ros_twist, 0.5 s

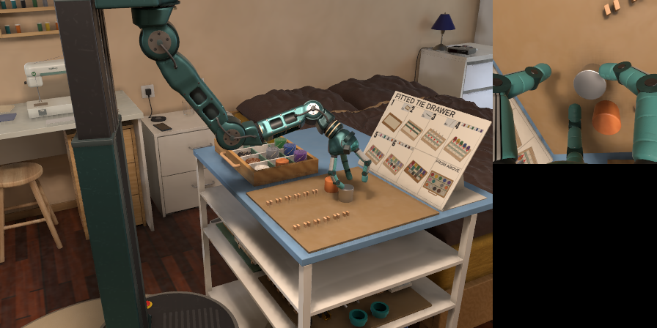R 632 -69 84, 24 -19 -95, -74 59 -31, 66, tips 0 -41 152, 36 21 152, -36 21 153. Base. Camera 134 -1371 724, 12 91 -39, 99 -14 -3

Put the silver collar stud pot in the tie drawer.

twist: {linear: {x: 0.000, y: 0.000, z: -0.038}, angular: {x: 0.00, y: -0.02, z: 0.00}}
gripper: {position: 0.068}
thumb: {thumb_x: 0.000, thumb_y: 0.000, thumb_z: 0.000}
index: {index_x: 0.000, index_y: 0.000, index_z: 0.000}
middle: {middle_x: 0.000, middle_y: 0.000, middle_z: 0.000}
cmd_vel: {linear: {x: 0.000, y: 0.000}, angular: {z: 0.000}}
